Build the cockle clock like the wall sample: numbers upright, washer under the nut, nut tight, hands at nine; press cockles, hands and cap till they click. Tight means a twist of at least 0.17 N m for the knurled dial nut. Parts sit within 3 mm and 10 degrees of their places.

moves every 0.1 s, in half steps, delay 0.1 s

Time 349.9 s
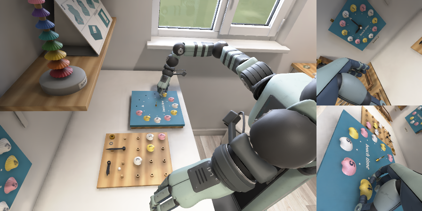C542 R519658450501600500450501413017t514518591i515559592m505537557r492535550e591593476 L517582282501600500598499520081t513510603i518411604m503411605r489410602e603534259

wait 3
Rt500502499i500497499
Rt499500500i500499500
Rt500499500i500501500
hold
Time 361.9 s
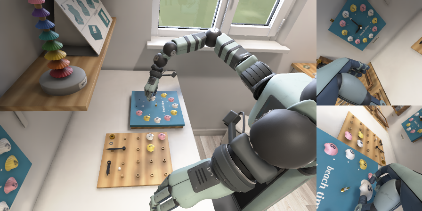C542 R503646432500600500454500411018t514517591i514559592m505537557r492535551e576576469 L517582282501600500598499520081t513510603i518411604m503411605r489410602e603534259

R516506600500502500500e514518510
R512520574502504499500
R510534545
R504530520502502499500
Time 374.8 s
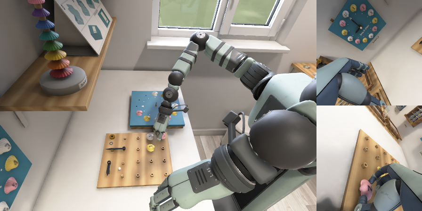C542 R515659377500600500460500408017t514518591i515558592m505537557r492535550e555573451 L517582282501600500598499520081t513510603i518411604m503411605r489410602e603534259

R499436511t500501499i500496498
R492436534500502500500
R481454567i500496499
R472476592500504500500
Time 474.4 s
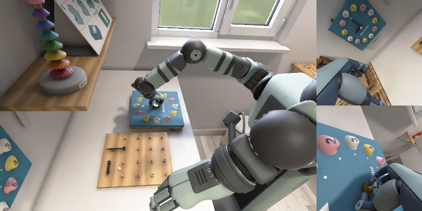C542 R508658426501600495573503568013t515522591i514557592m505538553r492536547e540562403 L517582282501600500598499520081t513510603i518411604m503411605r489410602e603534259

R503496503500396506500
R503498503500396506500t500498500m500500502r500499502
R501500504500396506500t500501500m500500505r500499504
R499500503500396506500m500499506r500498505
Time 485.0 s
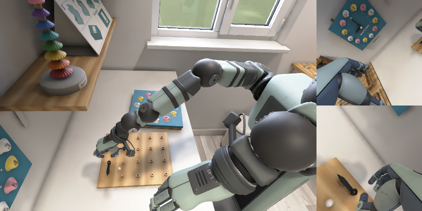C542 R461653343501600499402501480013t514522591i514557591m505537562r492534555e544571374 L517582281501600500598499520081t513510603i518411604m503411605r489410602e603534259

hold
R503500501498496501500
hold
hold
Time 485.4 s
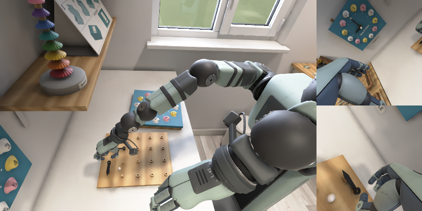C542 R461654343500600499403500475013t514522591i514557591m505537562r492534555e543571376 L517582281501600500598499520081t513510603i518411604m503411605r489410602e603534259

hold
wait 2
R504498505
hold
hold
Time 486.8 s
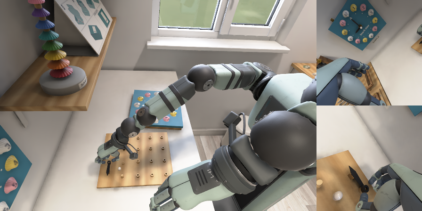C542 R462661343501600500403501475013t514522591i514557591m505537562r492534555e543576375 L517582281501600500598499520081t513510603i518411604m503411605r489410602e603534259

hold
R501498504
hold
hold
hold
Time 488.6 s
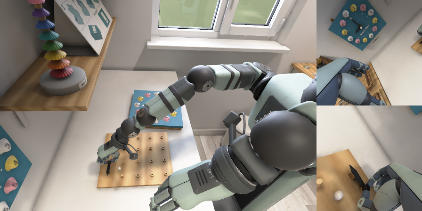C542 R461661343501600500403501475003t514527589i516549591m505537558r492534552e543576375 L517582281501600500598499520081t513510603i518411604m503411605r489410602e603534259

R503488501m500500497r500500498
R504482501r500500498
R503472503m500500498r500500498
R504456505m500500498r500500498
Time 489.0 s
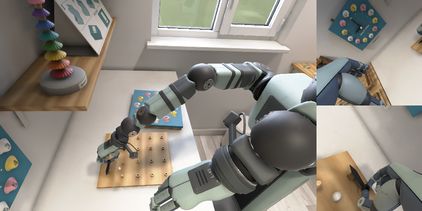C542 R461657343500600500403500475003t515527590i515548592m505537555r492534550e543573375 L517582281501600500598499520081t513510603i518411604m503411605r489410602e603534259

R507438510500502500500
R518436530
R534452561m500501498r499501499
R546474582500502500500
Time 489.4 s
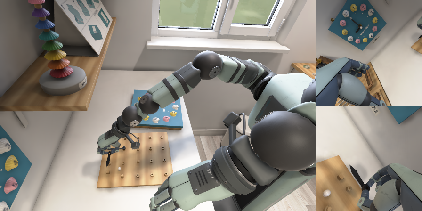C542 R466646351500600500403500476003t515527590i515548592m505537553r492534548e546560379 L518582281501600500598499520081t513510603i518411604m503411605r489410602e603534259

R551488591
R550496593500502500500
R551500591500502500500r500501499
R552500593
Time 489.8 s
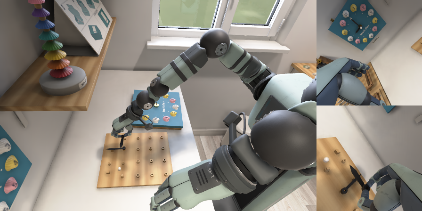C542 R477645370500600500403500477003t515527590i515548592m505538552r491535547e550548388 L517582281501600500598499520081t513510603i518411604m503411605r489410602e603534259

R551500591502502499500
R552498593502504499500
R551498591
R551498591499502498500
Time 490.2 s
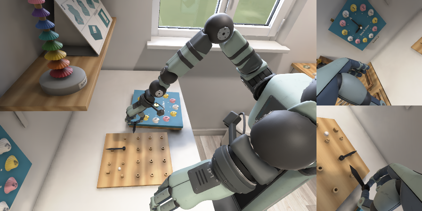C542 R488645389500600500402500480003t515527590i515548592m505538552r491536547e554540399 L517582281501600500598499520081t513510603i518411604m503411605r489410602e603534259

R551500591499502498500
R551500591500502500500
R551498591500502500500
R551498591500502500500
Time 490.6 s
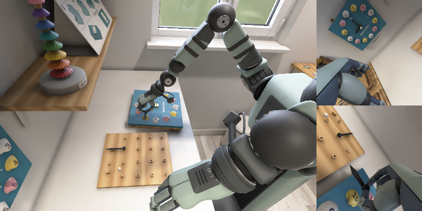C542 R497645406500600500402500481003t515527590i515548592m505538552r491536547e558536413 L517582282501600500598499520081t513510603i518411604m503411605r489410602e603534259

R551498591500502500500
R547502584500502500500
R538504568500502500500
R527508546500504500500
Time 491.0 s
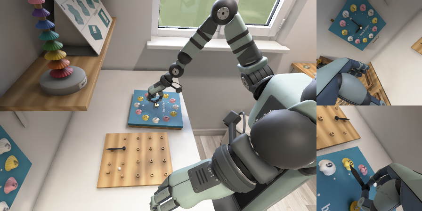C542 R508646425500600500402500483003t515527590i515548592m505538552r491536547e564535426 L517582282501600500598499520081t513510603i518411604m503411605r489410602e603534259

R513510523
R506508506
hold
R502500499
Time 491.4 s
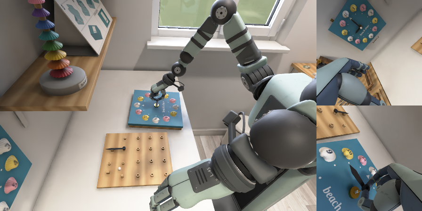C542 R509647426500600500401500484003t515527590i515548592m505538552r491536547e564536428 L517582282501600500598499520081t513510603i518411604m503411605r489410602e603534259

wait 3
R502498499
hold
R501498497
hold
hold
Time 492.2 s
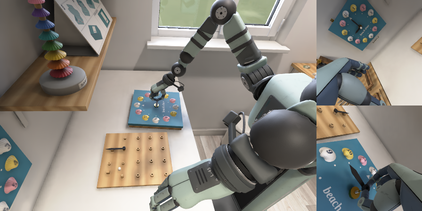C542 R508647426500600500401500484003t515527590i515548592m505538552r491536547e564536428 L517582282501600500598499520081t513510603i518411604m503411605r489410602e603534259

hold
R503498501498498501500
R501500504491492505500
R499504504489490505500
R501508504
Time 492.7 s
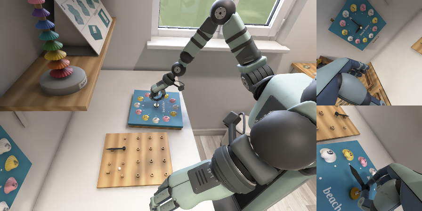C542 R508648426498600495402497480003t515527590i515548592m505538552r491536547e564538433 L517582282501600500598499520081t513510603i518411604m503411605r489410602e603534259

R502510499t499505498i501493497r500501500
R501510497
R501510497
R502510499
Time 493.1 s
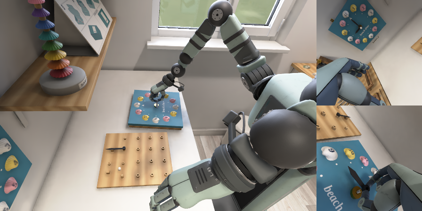C542 R508650426498600495402497479003t513527590i515548592m505538552r491536547e563540434 L517582282501600500598499520081t513510603i518411604m503411605r489410602e603534259

R502510499
R502508499
R502508499
R502508499
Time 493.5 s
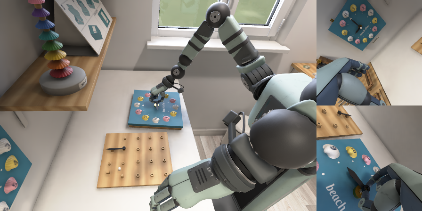C542 R508652426498600495402497479003t513527590i515548592m505538552r491536547e562542435 L517582282501600500598499520081t513510603i518411604m503411605r489410602e603534259

R502508499
R502508499
R502506499
R502506499
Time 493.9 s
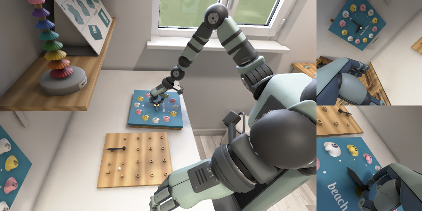C542 R508654427498600495402497479003t513527590i515548592m505538552r491536547e560543435 L517582282501600500598499520081t513510603i518411604m503411605r489410602e603534259

hold
hold
hold
Rt501503499i501497498
R504496499t500501500i500499500
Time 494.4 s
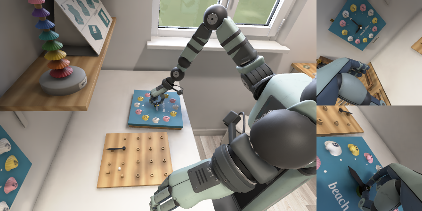C542 R508655427498600495402497479003t513527590i515548592m505538552r491536547e560544435 L517582282501600500598499520081t513510603i518411604m503411605r489410602e603534259

Rt500499500i500501500
hold
Rt500499500i500501500
Rt500498500
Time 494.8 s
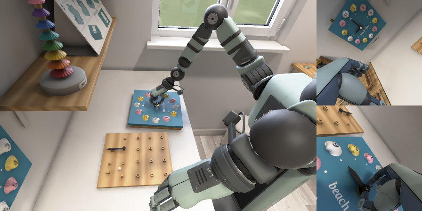C542 R508655426498600495402497479005t513526591i515550592m505538552r491536547e560544435 L517582282501600500598499520081t513510603i518411604m503411605r489410602e603534259

R502494499t500496500i500503500
R502490499t500497500i500503499
R503486501t500499500m500500501r500500501
R503484501t501502500i500502500m500499505r500499504
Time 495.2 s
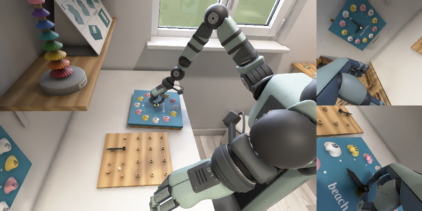C542 R508654426498600495402497479010t513522591i515552592m505538552r491536547e561542435 L517582282501600500598499520081t513510603i518411604m503411605r489410602e603534259

R502488499i499502500m500498506r500498505
Rm500499506r500498506
Rm500500505
Rr500499503
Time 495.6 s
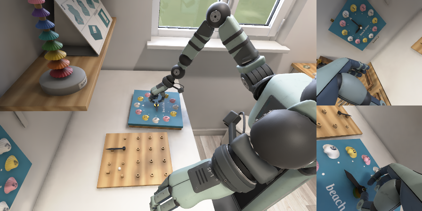C542 R508652426498600495402497479008t514524591i515555592m505536559r491534553e562541435 L517582282501600500598499520081t513510603i518411604m503411605r489410602e603534259

Rt500501500i500498500m500500503
R502498499506500498500t501505500i501495500
R502498499511500495500
R501498497509500495500i500495500
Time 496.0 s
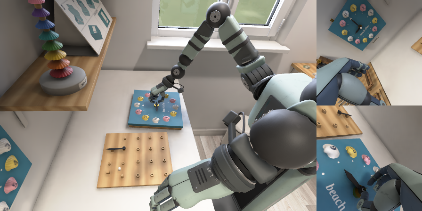C542 R508652427499600497402498479004t514527591i515552592m505536562r491533555e561540432 L517582282501600500598499520081t513510603i518411604m503411605r489410602e603534259

Ri500497500
Rt500501500
Rt500502500
R503502501t500500499i501497499m500500499
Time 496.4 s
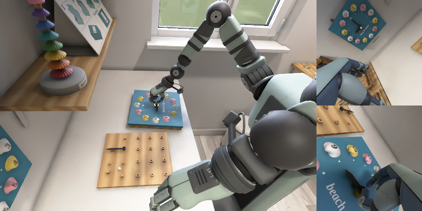C542 R508652427501600500402501479000t515529591i515548592m505536563r491533555e561540431 L517582282501600500598499520081t513510603i518411604m503411605r489410602e603534259

R502508499t499500500i500499500m500501500
Rt500501499i500499499
R502504499t500501500i500501500
Ri500501500
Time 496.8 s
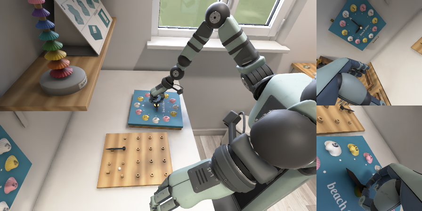C542 R508653427501600500402501479000t515530590i516547591m505537562r491533555e560541431 L517582282501600500598499520081t513510603i518411604m503411605r489410602e603534259

hold
Rt500501501
hold
hold
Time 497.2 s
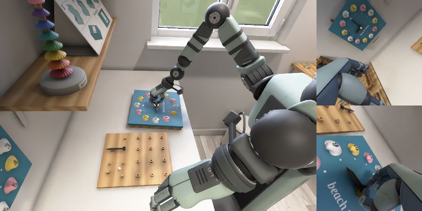C542 R508653427501600500402500479000t515531590i516548591m505537563r491533555e560541431 L517582282501600500598499520081t513510603i518411604m503411605r489410602e603534259

Ri499500501
R502500499500506500500t500501500i500500501
R502500499500516500500
R503500501500518500500
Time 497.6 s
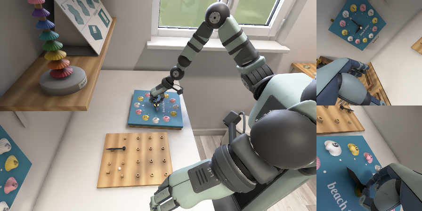C542 R508653427501600500402501482000t514531591i516547592m505537563r491533555e560541430 L517582282501600500598499520081t513510603i518411604m503411605r489410602e603534259

R502500499500512500500
R502500499
Ri499501500
hold
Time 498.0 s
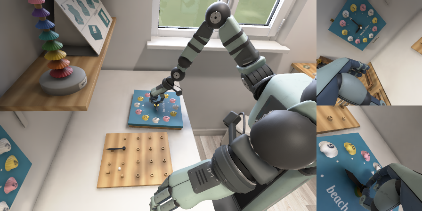C542 R508653427501600500401501489000t514531591i516547592m505537563r491533555e560540429 L517582282501600500598499520081t513510603i518411604m503411605r489410602e603534259

hold
hold
R502500499500506500500
R503500501501514502500
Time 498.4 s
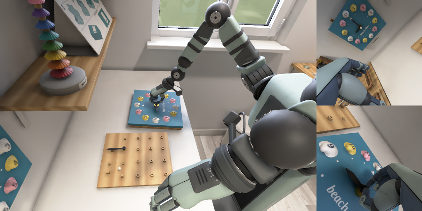C542 R508653427501600500401501490000t514532591i515548591m505537563r491533555e560540428 L517582282501600500598499520081t513510603i518411604m503411605r489410602e603534259

hold
Rt501500500
hold
hold
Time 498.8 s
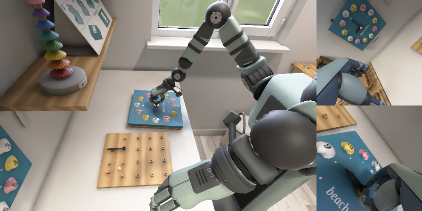C542 R508653427500600500400500495000t515532591i515548591m505537563r491533555e559540427 L517582282501600500598499520081t513510603i518411604m503411605r489410602e603534259

Ri499500501
hold
hold
hold
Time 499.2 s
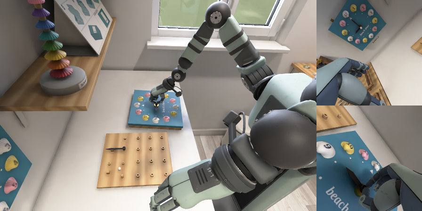C542 R508653427500600500400500495000t515531591i515548592m505537563r491533555e559540427 L517582282501600500598499520081t513510603i518411604m503411605r489410602e603534259

R502502499
R504506499t500500499
R506510498
R508516500499500498500
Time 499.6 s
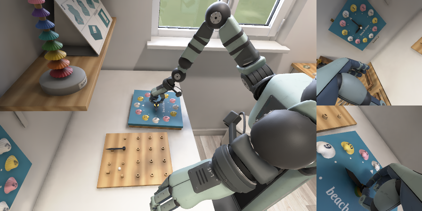C542 R508654427499600500400499495000t515532590i515548592m505537563r491533555e559540427 L518582282501600500598499520081t513510603i518411604m503411605r489410602e603534259

R508518500
R510522499t500499501i500501501
Rt500501500i500498500m500500499
Rt501504499i501495499m500500497r500500498
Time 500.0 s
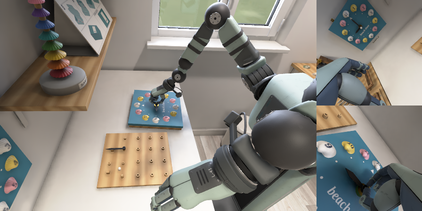C542 R509654427499600500400499495000t515532588i516548589m505537562r491533555e559541428 L518582281501600500598499520081t513510603i518411604m503411605r489410602e602534259

Rt501505499i501494499
Rt501504500m500500497r500500497
R508516500t500503500i500497500
R504504501t500501500i500499500m500500501r500500501
R500488500t500499500i500501500
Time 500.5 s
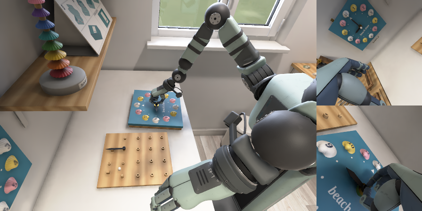C542 R509654427499600500400499495000t514533588i516547589m506537559r491534552e559541428 L518582281501600500598499520081t513510603i518411604m503411605r489410602e602534259

R497470499
R498456492t500498500
R488458468502494499500i500502500
R473468441502484499500t500495501i499505501m500500501r500500501
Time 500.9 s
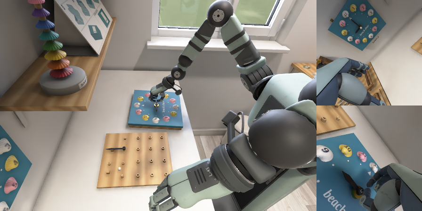C542 R508648425501600500400501495000t514531588i516548589m506537560r491534554e562536424 L517582282501600500598499520081t513510603i518411604m503411605r489410602e603534259

R460482420500472500500t500492502i499507502
R456494411500466500500i499506502m500500501
R455500409500462500500i499504501r500500501
R457498409498462501500t500498501i499502501m500500501
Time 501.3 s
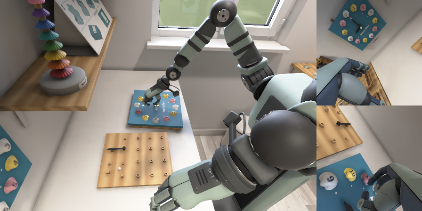C542 R499645409501600501403501475009t514524590i515555591m506537561r491534555e558537416 L517582281501600500598499520081t513510603i518411604m503411605r489410602e603534259

R457498409498462501500
R458498411500462500500
R458500411500462500500i500501500
R457500409499462503500
